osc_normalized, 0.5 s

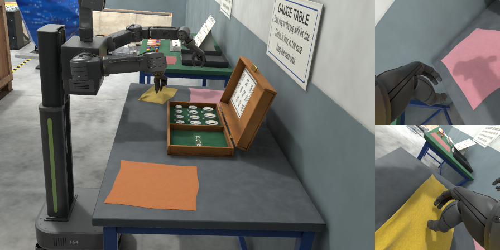R 398 228 27, 0 0 -100, 30 95 0, 36, tips 13 15 104, 20 63 105, 6 63 105, -8 34 56, -18 33 50. L 625 384 142, 0 0 -100, -100 5 0, 28, tips 13 -19 104, 20 -60 105, 5 -60 105, -8 -34 56, -18 -33 50. Base. Camera 396 -1858 703, 8 92 -39, 100 -6 7

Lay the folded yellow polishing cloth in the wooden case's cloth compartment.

[0.002, 0.000, -0.035, 0.000, 0.000, 0.000, 0.10, 0.000, 0.000, 0.000, 0.000, 0.000, 0.000, 0.000, 0.000, 0.000, 0.000, 0.000, 0.000, 0.000, 0.000, 0.000, 0.000, 0.000, 0.000, 0.000, 0.000, 0.000, 0.30, 0.000, 0.000, 0.000, 0.000, 0.000, 0.000, 0.000, 0.000, 0.000, 0.000, 0.000, 0.000, 0.000, 0.000, 0.000, 0.000, 0.000, 0.000]
